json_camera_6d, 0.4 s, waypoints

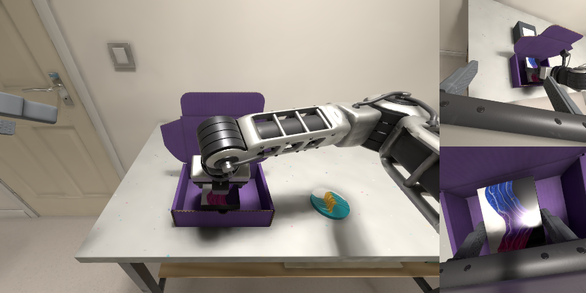R 2 93 423, 0 48 88, 100 0 0, 88. L -258 -33 215, 41 10 91, 91 -8 -40, 110. Base. Head -11 36. Camera 386, 0 -81 -58
{"right": {"position": [0.002, 0.093, 0.423], "rotation": [-0.003, -0.880, 0.475, 1.000, -0.004, -0.001], "gripper": 0.088}, "left": {"position": [-0.258, -0.033, 0.215], "rotation": [-0.036, -0.992, 0.121, 0.913, -0.082, -0.401], "gripper": 0.110}, "base": [0.000, 0.000, 0.000], "head": [-0.201, 0.620]}

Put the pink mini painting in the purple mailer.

{"right": {"position": [0.002, 0.126, 0.447], "rotation": [-0.002, -0.881, 0.474, 1.000, -0.003, 0.000], "gripper": 0.078}, "left": {"position": [-0.257, -0.033, 0.215], "rotation": [-0.036, -0.992, 0.120, 0.913, -0.081, -0.401], "gripper": 0.110}, "base": [0.000, 0.000, 0.000], "head": [-0.199, 0.620]}
